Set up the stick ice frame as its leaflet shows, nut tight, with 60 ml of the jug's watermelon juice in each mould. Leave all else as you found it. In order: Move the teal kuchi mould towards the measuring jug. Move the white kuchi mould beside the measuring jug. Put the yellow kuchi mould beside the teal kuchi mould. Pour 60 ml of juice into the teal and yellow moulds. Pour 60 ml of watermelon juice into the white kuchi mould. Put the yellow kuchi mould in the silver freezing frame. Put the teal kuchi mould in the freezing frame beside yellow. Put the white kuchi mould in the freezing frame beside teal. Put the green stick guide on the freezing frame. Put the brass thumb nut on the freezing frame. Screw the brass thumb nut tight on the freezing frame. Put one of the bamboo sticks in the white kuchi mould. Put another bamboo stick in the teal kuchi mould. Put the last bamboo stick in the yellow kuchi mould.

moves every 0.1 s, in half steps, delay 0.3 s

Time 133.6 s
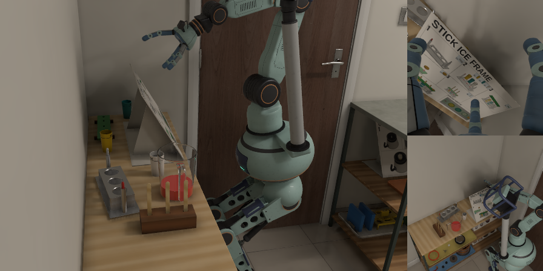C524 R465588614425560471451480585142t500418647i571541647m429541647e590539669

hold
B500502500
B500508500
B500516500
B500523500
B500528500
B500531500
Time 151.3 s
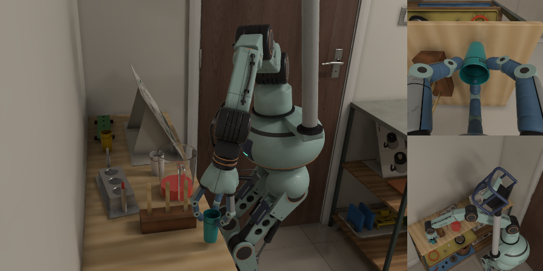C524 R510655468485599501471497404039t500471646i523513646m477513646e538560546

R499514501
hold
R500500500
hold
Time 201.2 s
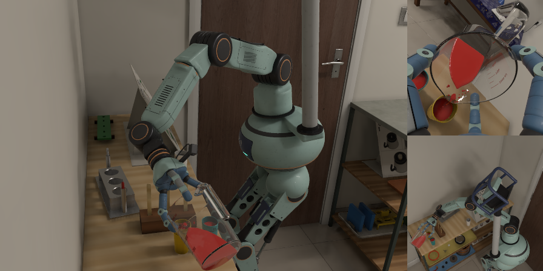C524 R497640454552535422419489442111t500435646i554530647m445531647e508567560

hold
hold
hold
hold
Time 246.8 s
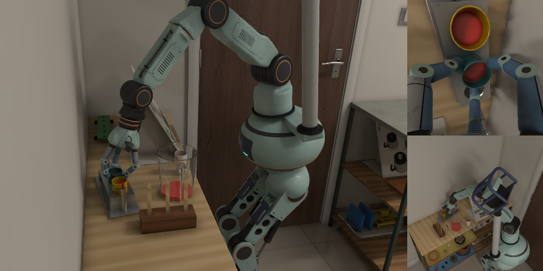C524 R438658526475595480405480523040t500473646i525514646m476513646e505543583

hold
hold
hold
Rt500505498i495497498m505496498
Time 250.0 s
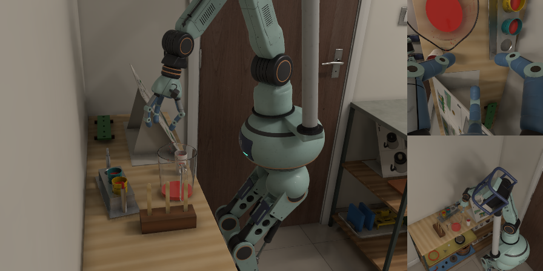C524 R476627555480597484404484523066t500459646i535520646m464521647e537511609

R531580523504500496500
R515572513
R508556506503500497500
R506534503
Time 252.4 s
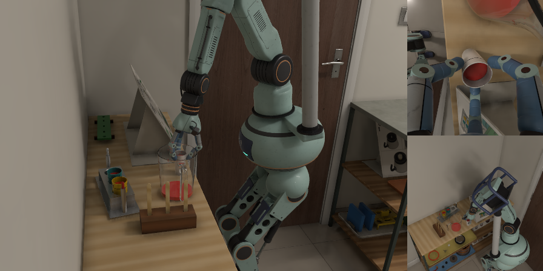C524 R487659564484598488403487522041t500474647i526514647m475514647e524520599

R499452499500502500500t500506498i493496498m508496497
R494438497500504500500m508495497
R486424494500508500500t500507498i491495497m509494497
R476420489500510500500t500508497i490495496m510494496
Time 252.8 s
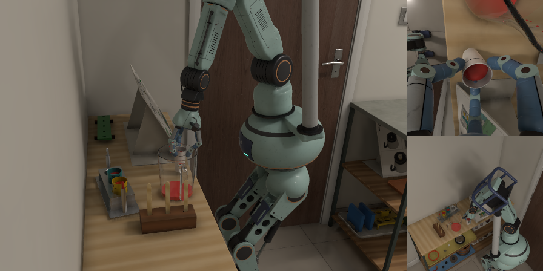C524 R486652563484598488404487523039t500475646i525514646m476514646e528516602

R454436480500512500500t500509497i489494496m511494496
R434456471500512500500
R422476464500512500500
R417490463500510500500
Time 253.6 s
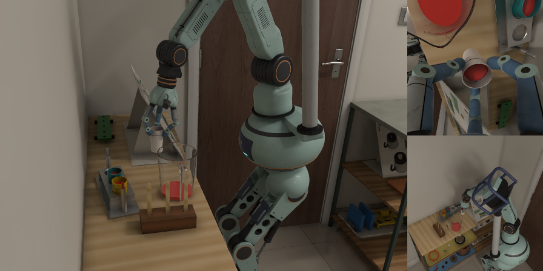C524 R463634554483598491408488537038t500475646i524514646m476514646e526517602

R420520465500510503500
R424528467499510501500
R434530471499510501500
R447528476500508503500
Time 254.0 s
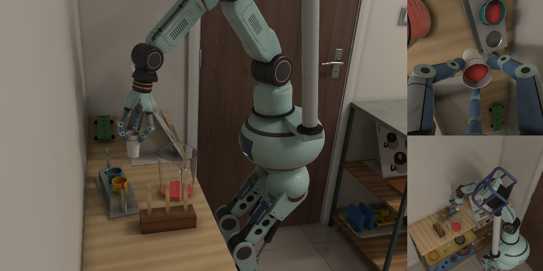C524 R443638545482598492411487545038t500475646i524514646m476514646e514527594

R464524482
R478518488499502501500
R487508495
R496502498
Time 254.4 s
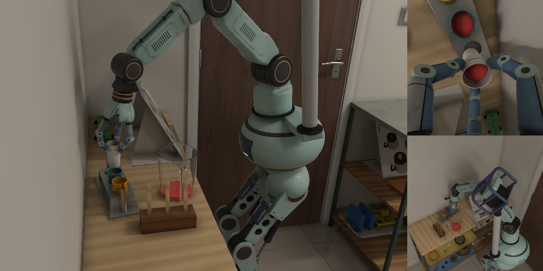C524 R433644540481598493414487549038t500475646i524514646m476514646e506537589

hold
hold
hold
Ri490494497m511493495
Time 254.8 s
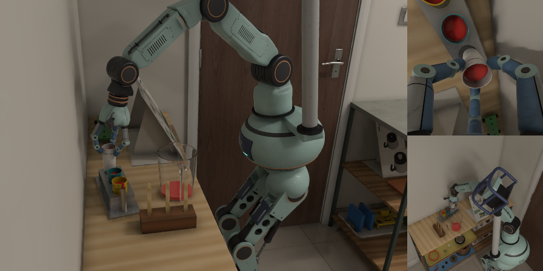C524 R432644540481598493414487549038t500475646i524514646m476514646e505539588

hold
hold
hold
hold
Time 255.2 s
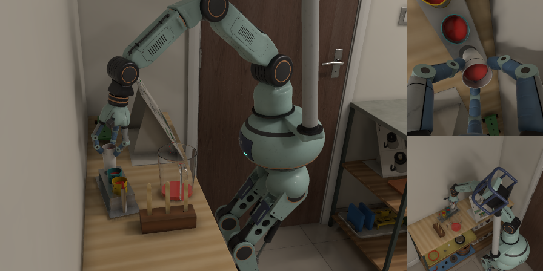C524 R432644540481598493414487549038t500475646i525514646m476514646e505539588

hold
hold
hold
hold
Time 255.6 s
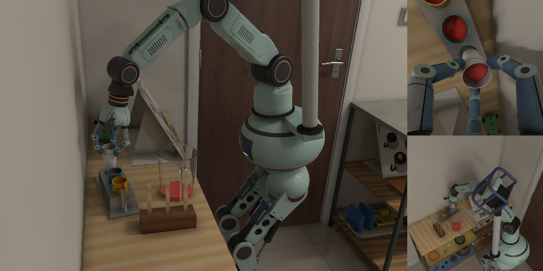C524 R432644540481598493414487549038t500475646i525514646m476514646e505539588

R501510501503500497500
R503522500503500494500
R501532499
R501538499
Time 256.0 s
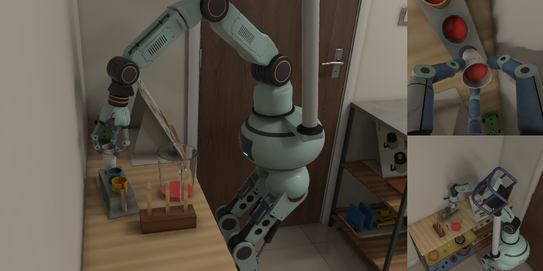C524 R432646540483598494414488549038t500475646i525514646m476514646e504539588

R501540501
R500536500
R500532500
R500524500
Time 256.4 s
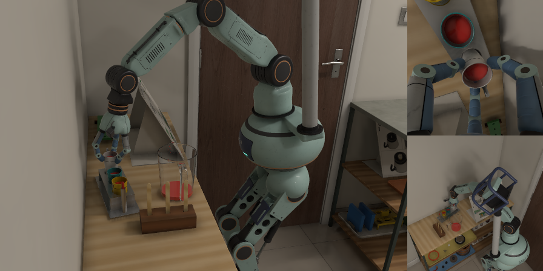C524 R433654540484598494414489549038t500475646i525514646m476514646e502543586

hold
hold
R500500500
hold
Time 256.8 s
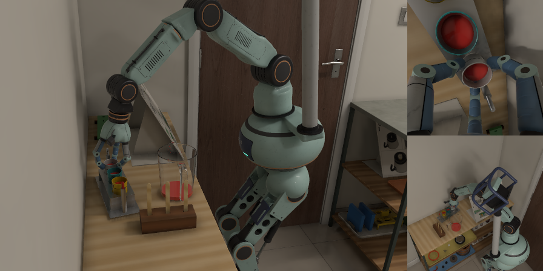C524 R433658540484598494414489549038t500475646i525514646m476514646e501546585

hold
hold
hold
hold
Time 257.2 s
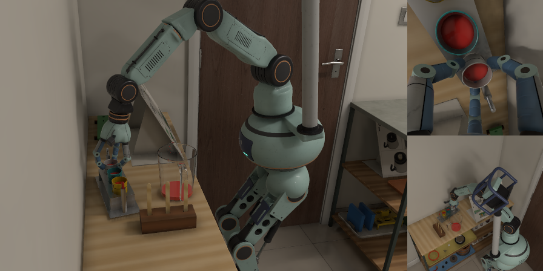C524 R433658540484598494414489549038t500475646i525514646m476514646e501546585

R500502500t500508497i491495497m509494497
Rt500503499i496498499m504498499
Rt500499500i501500500m499500500
Rt500497500i503501500m498501500
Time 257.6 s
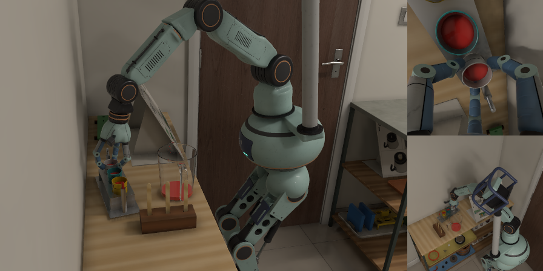C524 R433658540484598494414489549038t500475646i525514646m476514646e501546585

Rt500495500i504502500m496502500
Rt500487500i510506500m490506500
Rt500489500i507505500m492505500
Rt500493500i504503500m495503500
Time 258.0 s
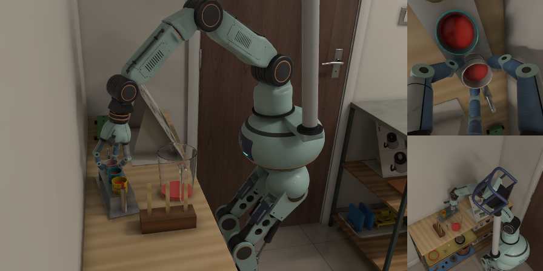C524 R433658540484598494414489549044t500472646i527515647m473515647e501546585

Rm499501500
hold
hold
hold
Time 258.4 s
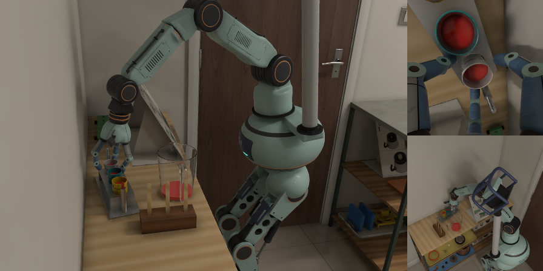C524 R433658540484598494414489549062t500461647i534519647m466519647e501546585

R500498500
R500488500
R500474500
R500458500
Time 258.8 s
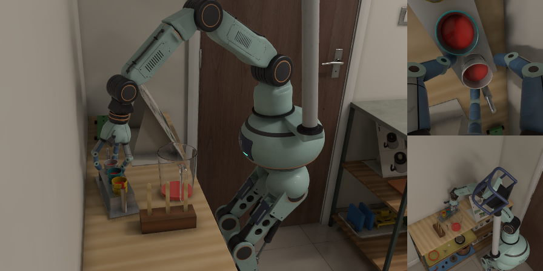C524 R433658540484598494414489549062t500461647i534519647m466520647e501546585

R500448500
R500454500
R500466500
R500480500
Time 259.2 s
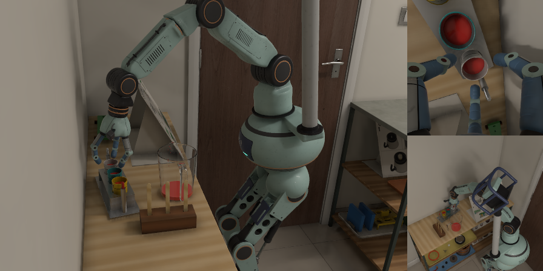C524 R433649540483598494414488549062t500461647i534519647m466520647e503542587

hold
hold
hold
R495502515500498500500t500490500i508505500m492505500
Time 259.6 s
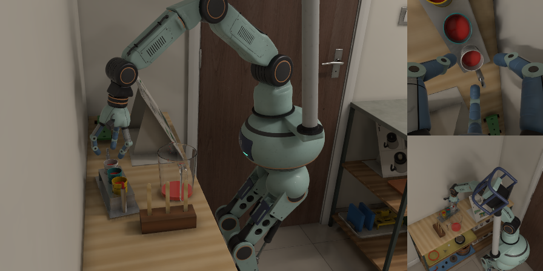C524 R433645540484598494414489549062t500461647i534519647m466520647e504540588

R488506536501494499500t500481500i516510500m484509500
R480510557503490497500i515509500
R474512574503486497500
R471514588503482497500
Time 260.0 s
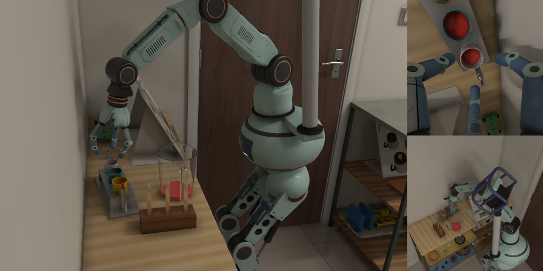C524 R431646545484599494412489547087t500448647i544526647m456525647e504539590

R469516595503482497500m498501500
R468516597504482499500
R468516597504480499500
R468516597504480496500
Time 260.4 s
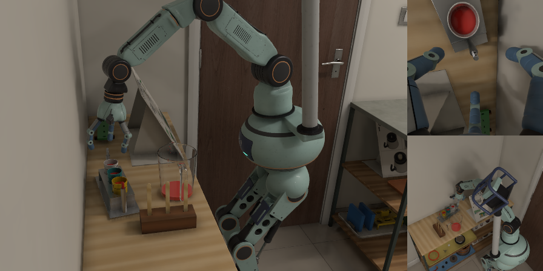C524 R425649564487599494407490535099t500442647i550529647m450529647e500539597

R468516597504482496500
R468516597506482497500
R468516597504482499500
R466516595503482497500
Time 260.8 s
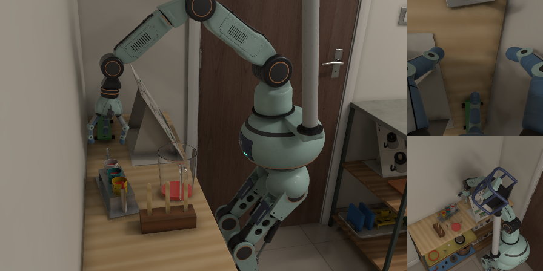C524 R418653585491599495402492520100t500442647i550529647m450529647e495541606

R469516595504482496500
R469518595506482497500
R468516597504482499500
R466516598504480499500
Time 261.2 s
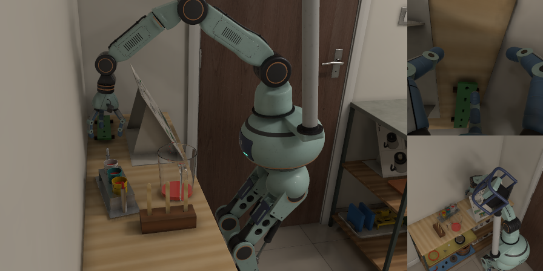C524 R413656604494600496401494508100t500442647i550529647m450529647e490546615

R468516597504480499500
R468516594506482497500
R468516594504482496500
R472516587503484497500
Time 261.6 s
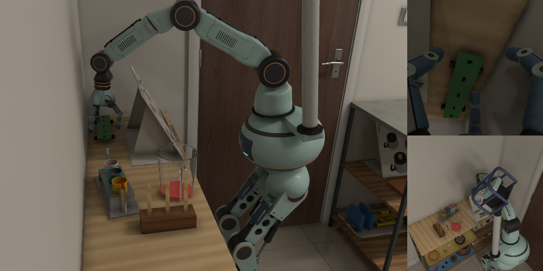C524 R405660627496600498400496492100t500442647i550529647m450529647e484553625

R475512576503486500500
R480508557503488500500
R488506539503492500500
R492504521
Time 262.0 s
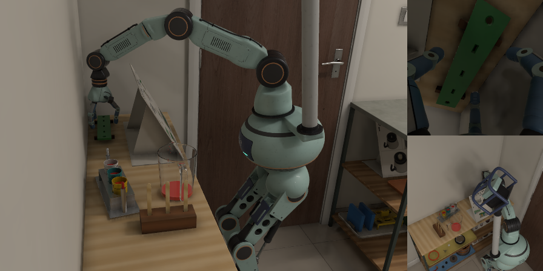C524 R400662645498600499402498480100t500442647i550529647m450529647e480563634

hold
hold
hold
R501518499
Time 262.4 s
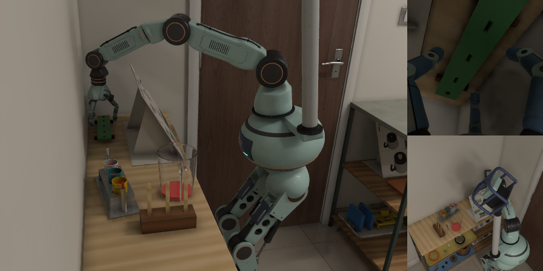C524 R398663649499600500403499477100t500442647i550529647m450529647e479567637

R501534499
R501540499
R501532499
R501520499
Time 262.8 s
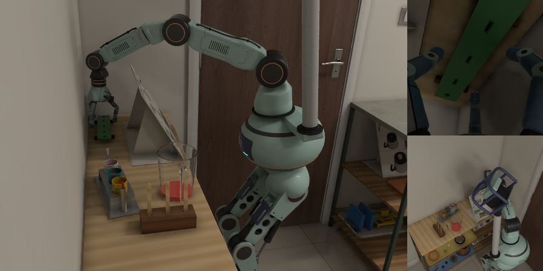C524 R399667649499600500403499477100t500442647i550529647m450529647e478568637

hold
R500500500
hold
Rt500513500i491494500m510495500
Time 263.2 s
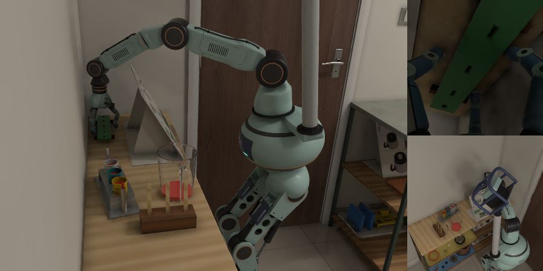C524 R399671649498600500403498477100t500442647i550529647m450529647e477571637

Rt500516501i487492500m513492500
Rt500515501i487493500m513493500
Rt500513501i491495500m509495500
Rt500514500i492495499m509495499
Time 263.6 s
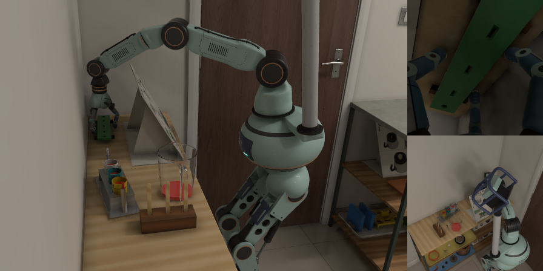C524 R399671649498600500403498477082t500453647i543525647m457525647e477571637

Rt500516498i489492498m511492498
Rt500519497i489489498m511489498
Ri490487497m509486497
Ri492484497m507484497
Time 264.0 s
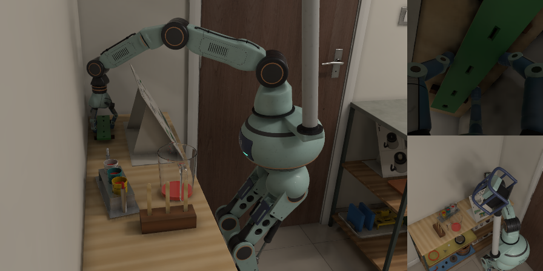C524 R399671649498600500403499477070t500459649i536524647m464524647e477571637

hold
hold
R501484499
R503464492499498499500
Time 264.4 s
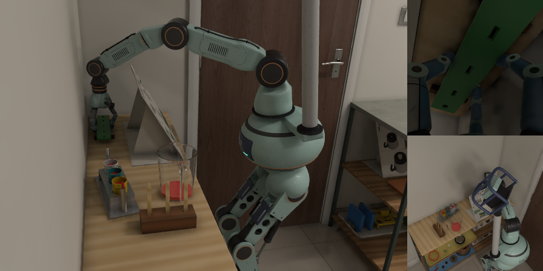C524 R399671649499600500403499477066t500458649i533522647m466522647e477571637

R506442475
R512430455500498500500
R520426437
R525428424500496500500
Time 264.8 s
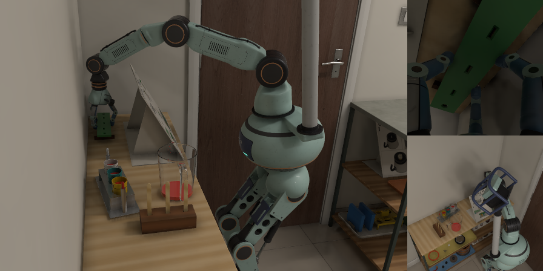C524 R400664646499600500403499477066t500457650i533522647m466521647e479566635

R525432419500494500500
R526438417
R528446413500496497500
R528454407500496497500
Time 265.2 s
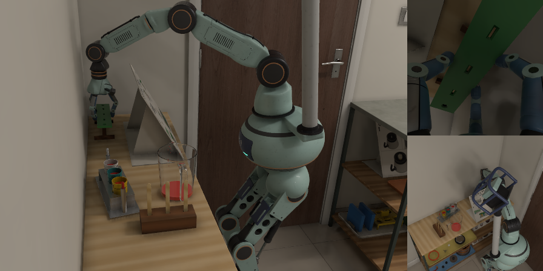C524 R405647629498600500404498474066t500457650i533522647m466521647e485552627

R529466403500496500500
R532478400500496500500
R531488399499496499500
R529496397499496499500
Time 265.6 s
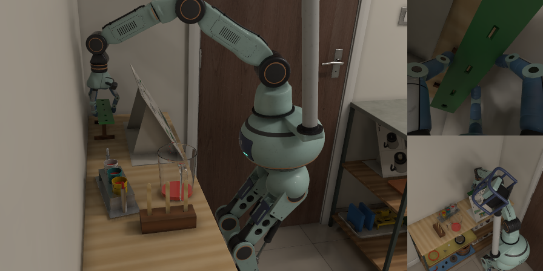C524 R410639611498600501404499471066t500457650i533522647m466521647e491543618

R531500396499496499500
R532500398499496499500
R532498398500496500500
R532500398500496500500
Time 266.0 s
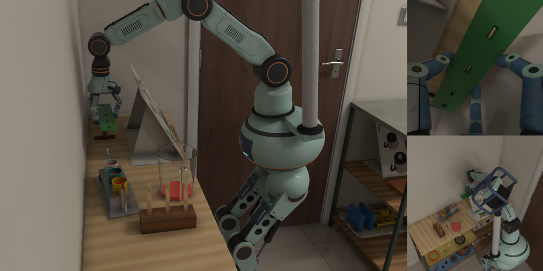C524 R416638589499600500405499468066t500457650i533522647m466521647e495541608

R532502398499496499500
R532504398497496500500
R532506398499496501500
R532506398500496500500
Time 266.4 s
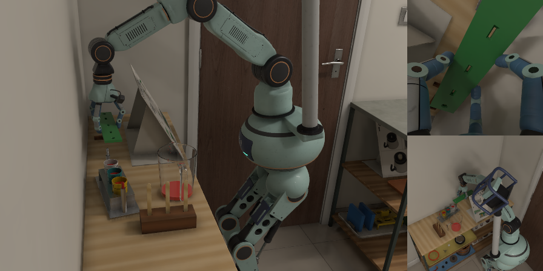C524 R424638564499600501406499465066t500457650i533522647m466521647e497541599

R531510399499496499500
R531514399499496499500
R529516406500496500500
R526516417500496500500
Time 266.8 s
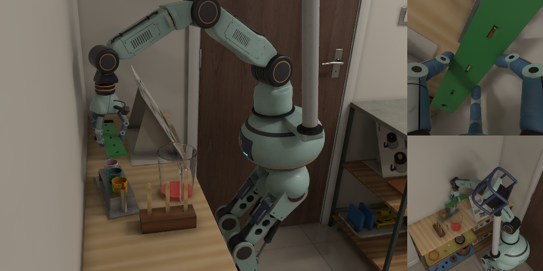C524 R430640542499600500407499463066t500457650i533522647m466521647e499546588

R518518441
R509520466
R503514486
hold
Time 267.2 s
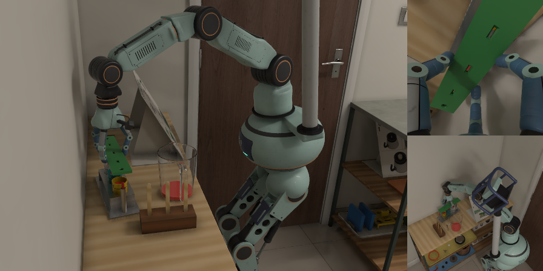C524 R435644526499600501408499461066t500457650i533522647m466521647e500553578

hold
hold
R499504501500498497500
R499508501502498496500
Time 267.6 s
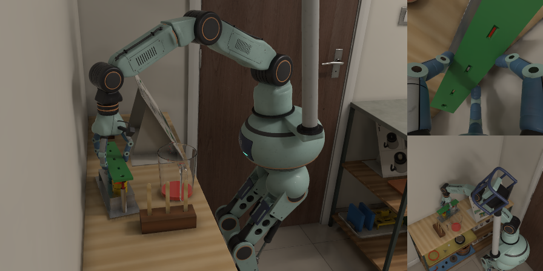C524 R435645525499600501408499461066t500457650i533522647m466521647e500555577

R500514500
R501516499
R500520500
R500520500
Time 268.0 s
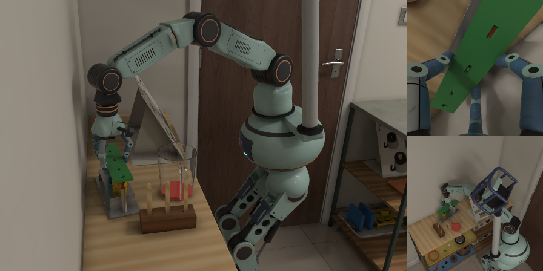C524 R435647525501600501408501460066t500457650i533522647m466521647e499557577

R500522500
R500522500
R500514500
R500504500
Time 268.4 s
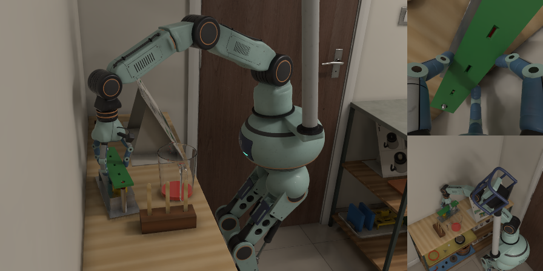C524 R435652525501600501408501460066t500457650i533522647m466521647e498559576

hold
hold
Rt500510499i501499500m500499500
Rt500501500i499500500m501500500
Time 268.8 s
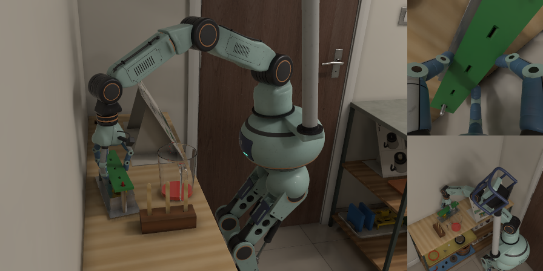C524 R435653525501600501408501460066t500457650i533522647m466521647e498559576

Rt500498500i502501500m498501500
Rt500495500i503501500m496501500
Rt500489498i510503500m490503500
Rt500489497i514505500m486505500
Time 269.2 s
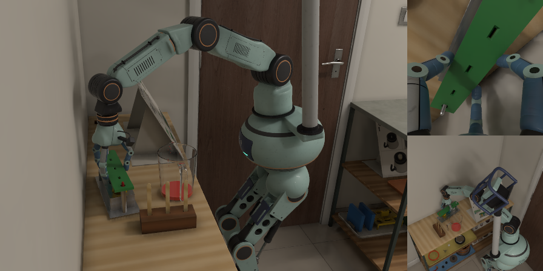C524 R435653525501600501408501460070t500455650i534524647m465523647e498559576

Rt500495498i509502500m492503500
R500500500t500501499i502500500m498500500
hold
Rt500503500
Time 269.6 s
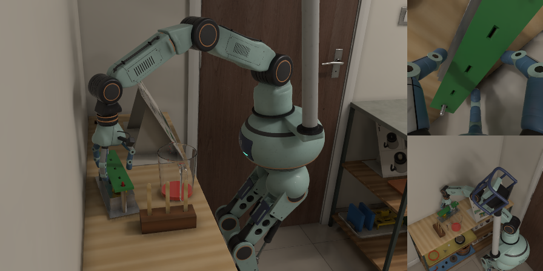C524 R435653525501600501408501460092t500445647i546527647m454527647e498559576

Rm501499500
hold
R500492500t500501499
R500480500
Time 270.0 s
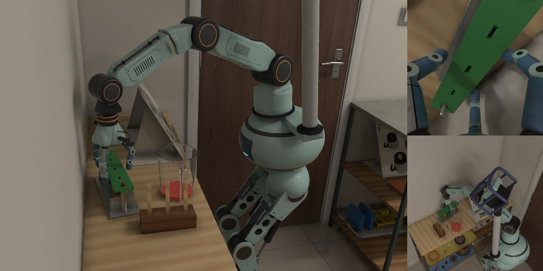C524 R435653525501600501408501460088t500448647i544526647m455526647e498559576

R500472500
R500472500501500499500
R500478500
hold
